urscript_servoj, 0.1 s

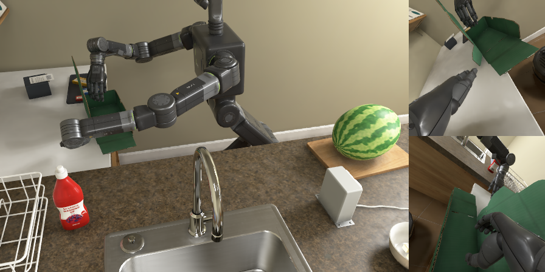R joints 68 23 -47 84 79 -85 -29, 530 -57 957, -1 -2 -100, 22 97 -2, 60, tips 15 9 124, 21 84 125, 4 84 125, -12 85 122, -27 87 109. L joints 85 34 -82 32 119 -80 -84, 621 319 891, 0 2 -100, -22 97 2, 30, tips 56 -104 75, 27 -143 97, 4 -153 102, -18 -145 97, -40 -123 85. Torso joints 271. Base. Camera 425 1406 1740, -21 -78 -59, -97 24 2
servoj([1.1849, 0.4058, -0.8230, 1.4617, 1.3722, -1.4903, -0.5102]) # right
rq_move(96) # right
set_thumb([0.015, 0.009, 0.124]) # right
set_index([0.021, 0.084, 0.125]) # right
set_middle([0.004, 0.084, 0.125]) # right
set_ring([-0.012, 0.085, 0.122]) # right
set_little([-0.027, 0.087, 0.109]) # right
servoj([1.4865, 0.5902, -1.4279, 0.5605, 2.0755, -1.3968, -1.4600]) # left
rq_move(176) # left
set_thumb([0.056, -0.104, 0.075]) # left
set_index([0.027, -0.143, 0.097]) # left
set_middle([0.004, -0.153, 0.102]) # left
set_ring([-0.018, -0.145, 0.097]) # left
set_little([-0.040, -0.123, 0.085]) # left
set_torso([0.271])
set_base([0.000, 0.000, 0.0000])

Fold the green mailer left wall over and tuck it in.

servoj([1.1848, 0.4063, -0.8229, 1.4633, 1.3721, -1.4905, -0.5093]) # right
set_thumb([0.015, 0.010, 0.124]) # right
set_index([0.021, 0.085, 0.125]) # right
set_middle([0.004, 0.085, 0.125]) # right
set_little([-0.028, 0.086, 0.109]) # right
servoj([1.4865, 0.5919, -1.4279, 0.5637, 2.0755, -1.3959, -1.4587]) # left
set_thumb([0.056, -0.103, 0.074]) # left
set_index([0.026, -0.143, 0.097]) # left
set_base([0.005, -0.002, -0.0001])
